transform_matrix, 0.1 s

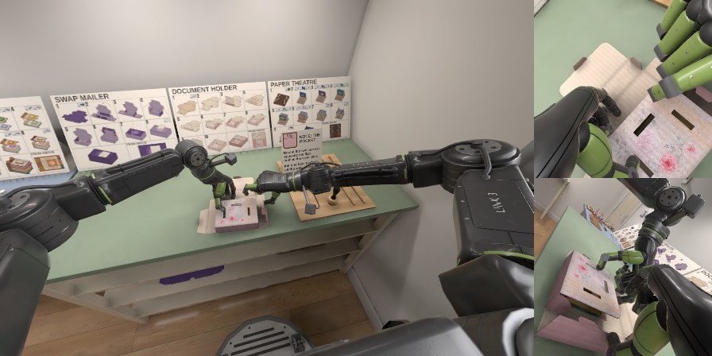R 485 -63 847, 24 46 -85, 23 83 51, 39, tips 16 10 116, 15 85 116, 6 44 74, -10 40 66, -21 39 59. L 496 33 823, -50 -4 -86, -80 40 44, 40, tips 15 -9 115, 15 -84 116, 6 -44 74, -10 -40 66, -21 -39 60. Base. Head -12 44. Camera 102 -18 1315, 70 -15 -70, -21 -98 0
right matrix: -0.943 0.235 0.236 0.485 0.322 0.825 0.464 -0.063 -0.086 0.513 -0.854 0.847; gripper: 0.039; thumb: 0.016 0.010 0.116; index: 0.015 0.085 0.116; middle: 0.006 0.044 0.074; ring: -0.010 0.040 0.066; little: -0.021 0.039 0.059
left matrix: -0.329 -0.801 -0.500 0.496 -0.915 0.402 -0.043 0.033 0.235 0.443 -0.865 0.823; gripper: 0.040; thumb: 0.015 -0.009 0.115; index: 0.015 -0.084 0.116; middle: 0.006 -0.044 0.074; ring: -0.010 -0.040 0.066; little: -0.021 -0.039 0.060
base: 0.000 0.000 0.000
head: -0.211 0.769

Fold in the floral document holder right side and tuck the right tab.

right matrix: -0.942 0.237 0.237 0.486 0.324 0.824 0.465 -0.063 -0.085 0.515 -0.853 0.847; gripper: 0.040; thumb: 0.016 0.009 0.115; little: -0.021 0.039 0.060
left matrix: -0.331 -0.796 -0.506 0.495 -0.914 0.403 -0.036 0.033 0.232 0.451 -0.862 0.818; gripper: 0.045; thumb: 0.014 -0.009 0.116; index: 0.015 -0.095 0.117; ring: -0.010 -0.039 0.066; little: -0.022 -0.039 0.060
